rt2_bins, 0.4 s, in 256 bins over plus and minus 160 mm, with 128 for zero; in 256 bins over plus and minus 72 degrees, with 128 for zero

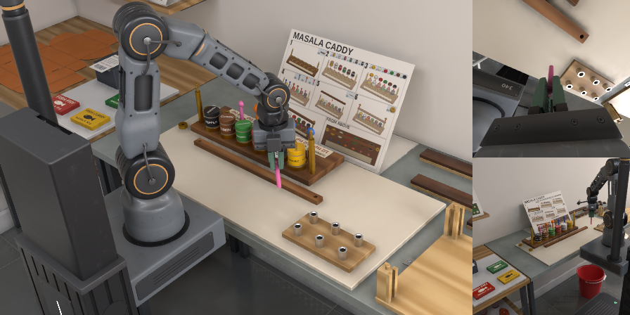R 344 -132 163, 1 -1 -100, 64 -76 1, 9. Base. Camera -656 -1101 1096, 56 62 -55, 70 -71 -9

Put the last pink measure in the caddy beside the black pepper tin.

0 154 199 135 129 128 81 255 128 128 128
